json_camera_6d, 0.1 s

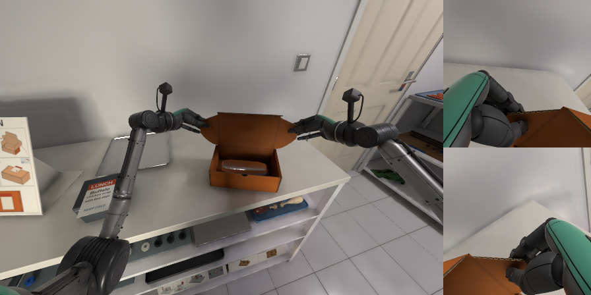R 247 -64 558, -75 16 64, 48 -53 70, 0, tips 15 38 124, 22 50 125, 4 53 125, -12 55 122, -27 49 110. L -59 -88 593, 86 28 43, 21 57 -79, 0, tips 15 -38 124, 20 -50 125, 4 -52 126, -12 -55 121, -27 -49 110. Base. Head 9 33. Camera 1369, -1 -80 -60
{"right": {"position": [0.247, -0.064, 0.558], "rotation": [-0.451, -0.833, -0.320, 0.477, -0.528, 0.702], "gripper": 0.000, "thumb": [0.015, 0.038, 0.124], "index": [0.022, 0.050, 0.125], "middle": [0.004, 0.053, 0.125], "ring": [-0.012, 0.055, 0.122], "little": [-0.027, 0.049, 0.110]}, "left": {"position": [-0.059, -0.088, 0.593], "rotation": [0.472, -0.770, -0.429, 0.210, 0.571, -0.794], "gripper": 0.000, "thumb": [0.015, -0.038, 0.124], "index": [0.020, -0.050, 0.125], "middle": [0.004, -0.052, 0.126], "ring": [-0.012, -0.055, 0.121], "little": [-0.027, -0.049, 0.110]}, "base": [0.000, 0.000, 0.000], "head": [0.150, 0.579]}

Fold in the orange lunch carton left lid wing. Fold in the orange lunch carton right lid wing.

{"right": {"position": [0.241, -0.056, 0.549], "rotation": [-0.404, -0.876, -0.265, 0.616, -0.474, 0.629], "gripper": 0.000, "thumb": [0.017, 0.055, 0.118], "index": [0.020, 0.042, 0.121], "middle": [0.004, 0.049, 0.123], "ring": [-0.012, 0.051, 0.121], "little": [-0.027, 0.049, 0.110]}, "left": {"position": [-0.056, -0.079, 0.583], "rotation": [0.454, -0.815, -0.360, 0.361, 0.537, -0.762], "gripper": 0.000, "thumb": [0.017, -0.055, 0.117], "index": [0.020, -0.040, 0.121], "middle": [0.005, -0.046, 0.123], "ring": [-0.012, -0.054, 0.121], "little": [-0.027, -0.049, 0.110]}, "base": [0.000, 0.000, 0.000], "head": [0.150, 0.579]}
